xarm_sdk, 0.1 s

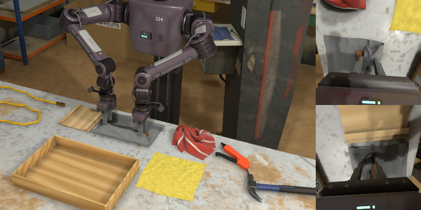R 452 -97 52, 1 0 -100, -100 1 -1, 37. L 464 92 51, 1 1 -100, 100 0 1, 32. Base. Camera 1833 669 1114, -80 -29 -53, -37 93 3
right.set_servo_cartesian([452.2, -96.7, 51.7, -179.5, 0.2, -90.4])
right.set_gripper_position(282)
left.set_servo_cartesian([464.4, 92.2, 50.6, 179.7, -0.4, 89.8])
left.set_gripper_position(245)
base.move(0.0, 0.0, 0.0)

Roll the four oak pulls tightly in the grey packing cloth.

right.set_servo_cartesian([449.8, -97.7, 39.4, -180.2, 0.0, -90.3])
right.set_gripper_position(252)
left.set_servo_cartesian([463.2, 93.2, 39.6, 180.3, -0.4, 89.7])
left.set_gripper_position(216)
base.move(-0.1, 0.0, 0.0)
